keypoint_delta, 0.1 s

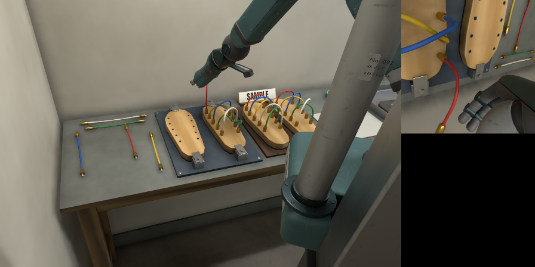R 46 475 933, 4 44 90, -76 60 -26, 22, tips 15 29 124, 21 65 126, 4 65 125. Base. Camera 612, 4 61 79, 100 -6 0

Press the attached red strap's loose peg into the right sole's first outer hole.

R503518508500500500499510493t500500500i500500500m500500500 B500500500
